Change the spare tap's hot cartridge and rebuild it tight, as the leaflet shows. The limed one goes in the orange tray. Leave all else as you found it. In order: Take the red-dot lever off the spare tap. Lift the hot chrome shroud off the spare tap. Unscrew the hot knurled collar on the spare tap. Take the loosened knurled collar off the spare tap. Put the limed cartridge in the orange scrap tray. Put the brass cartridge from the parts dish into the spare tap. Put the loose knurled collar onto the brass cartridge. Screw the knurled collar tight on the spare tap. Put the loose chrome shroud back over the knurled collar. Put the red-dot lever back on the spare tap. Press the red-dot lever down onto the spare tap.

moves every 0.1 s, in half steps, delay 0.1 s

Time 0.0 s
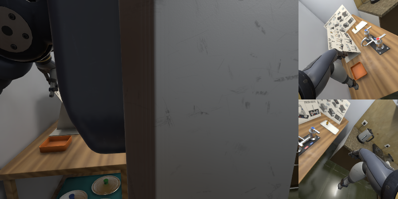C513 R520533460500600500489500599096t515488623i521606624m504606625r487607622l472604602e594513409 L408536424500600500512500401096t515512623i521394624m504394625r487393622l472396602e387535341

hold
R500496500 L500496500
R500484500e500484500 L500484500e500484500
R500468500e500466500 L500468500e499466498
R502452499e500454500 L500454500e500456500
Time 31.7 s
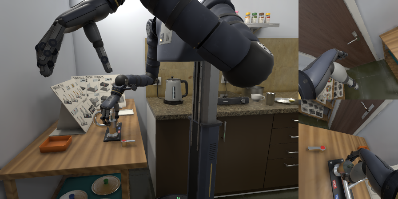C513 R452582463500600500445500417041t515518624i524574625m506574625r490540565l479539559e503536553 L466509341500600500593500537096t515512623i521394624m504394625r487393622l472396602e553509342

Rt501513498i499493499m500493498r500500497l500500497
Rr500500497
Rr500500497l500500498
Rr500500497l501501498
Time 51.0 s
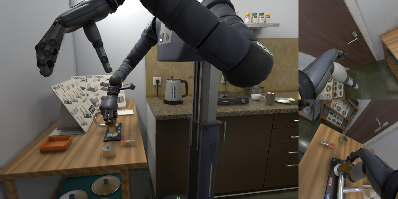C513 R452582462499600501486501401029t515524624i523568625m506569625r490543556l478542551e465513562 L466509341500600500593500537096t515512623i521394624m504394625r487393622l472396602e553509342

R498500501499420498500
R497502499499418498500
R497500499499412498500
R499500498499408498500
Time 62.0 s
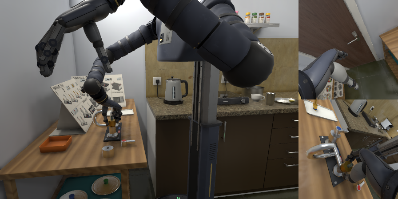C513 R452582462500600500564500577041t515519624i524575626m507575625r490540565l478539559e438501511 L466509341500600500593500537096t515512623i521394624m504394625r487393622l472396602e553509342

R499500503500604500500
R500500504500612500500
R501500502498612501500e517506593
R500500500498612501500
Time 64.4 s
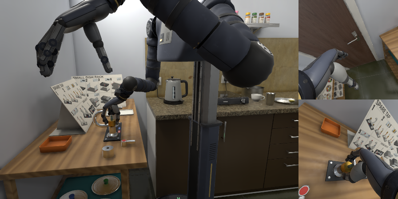C513 R452582462501600499407501537041t515519624i524574626m507575625r490540565l478539559e505544529 L466509341500600500593500537096t515512623i521394624m504394625r487393622l472396602e553509342

R504498498503572501500
R502498499502530499500
hold
Rt500503500i500495500m500496500
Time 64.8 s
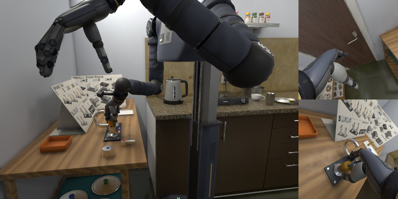C513 R452582462500600500438500578041t515519624i524574626m507575625r490540565l478539559e509546511 L466509341500600500593500537096t515512623i521394624m504394625r487393622l472396602e553509342

Rt500505500i500493500m500495500
Rt500505500i500493500m500495500
Rt500505500m500495500
Rt500502500i499496499m500498500
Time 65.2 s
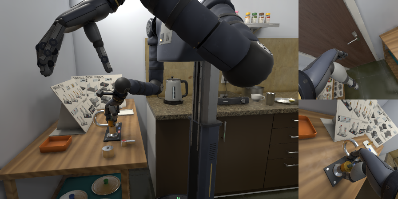C513 R452582463500600500438500579033t515522625i524570626m507571625r490540565l478539559e509546511 L466509341500600500593500537096t515512623i521394624m504394625r487393622l472396602e553509342

Rt501511498i498491498m499495498r500500499l501500499
Rt502519494i498487496m499491496r500500497l501500497
Rt502523493i498486496m499489496
R502500499r500500497l501500497
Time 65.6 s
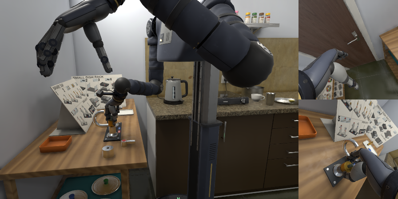C513 R452582462500600500438500579030t515524624i524568626m506569625r490540564l479539558e509546511 L466509341500600500593500537096t515512623i521394624m504394625r487393622l472396602e553509342

Rt502519495i498488497m500491497r500500497
Rt502516496i499489497m501493497l500500498
Rt503518495i499488497m500492497r500500497l500500498
Rt503520494i498487496m500491497l500500498
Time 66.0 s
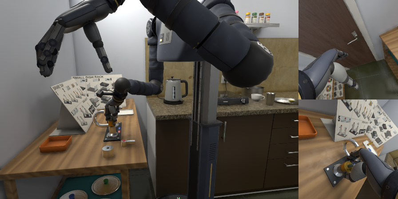C513 R452582462500600500438500579030t515524624i524568626m506569625r491540560l479539555e509546511 L466509341500600500593500537096t515512623i521394624m504394625r487393622l472396602e553509342

R502500499500494500500t502515496i498490497m500493498r500501497l500501498
R500500500500458500500
R500498500500416500500t502517496i498488497m500492498l500501499e473496597
R500498500500394500500t501515496i498489497r499501499l500501499
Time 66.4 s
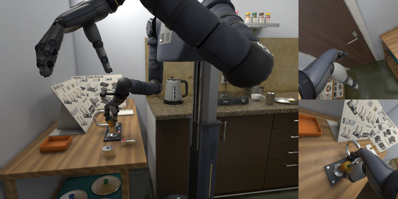C513 R452582462500600500423500564030t515524624i524569626m506569625r491541557l479540552e509546515 L466509341500600500593500537096t515512623i521394624m504394625r487393622l472396602e553509342

R500498500500390500500t501514497m500493498
R500498500498388501500t501516496r499501499l500501499e438460628
R499498498497388499500t501519495i499488497m500492497r500502499
R500498500499388498500t501521495i499487497m500491497
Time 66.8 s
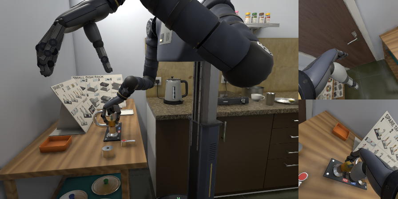C513 R452582462500600501401500488030t515524624i524568626m506569625r490542556l478541551e499541541 L466509341500600500593500537096t515512623i521394624m504394625r487393622l472396602e553509342

R502498499499388498500t502522494e408418593
R502498499497388499500
R502498499497390499500m500490496
R502498499499400498500
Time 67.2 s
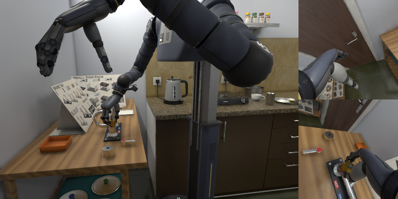C513 R452582463500600501441501419029t514524624i524568626m506569625r490543556l478542551e479525560 L466509341500600500593500537096t515512623i521394624m504394625r487393622l472396602e553508342

R502498499499408498500
R500496500499414498500t502520494m500491497
R500496500499418498500t502515496i498491497m500494498e421438474
R500498500499420498500
